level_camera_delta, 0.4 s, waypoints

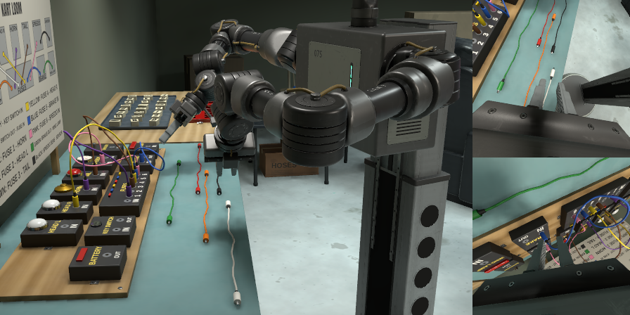R -214 423 1541, -63 67 -38, 16 -36 -92, 23. L -26 412 1220, -8 77 64, 99 0 12, 23. Base. Camera 536, 0 30 95, 100 1 0

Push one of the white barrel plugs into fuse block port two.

R529481500465502462500 L502553540500507500500 B500500500
